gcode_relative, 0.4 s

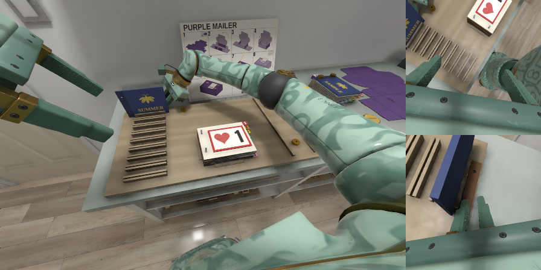R 691 -34 40, 10 67 -73, 92 22 33, 17. L 415 68 267, 8 -46 -88, -99 -17 0, 110. Base. Head -21 51. Camera 202 -28 402, 58 -22 -78, -36 -93 0

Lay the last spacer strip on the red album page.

T1 G91 G1 X0.6 Y1.7 Z5.3 A0.0 B0.0 C0.0 S16.4
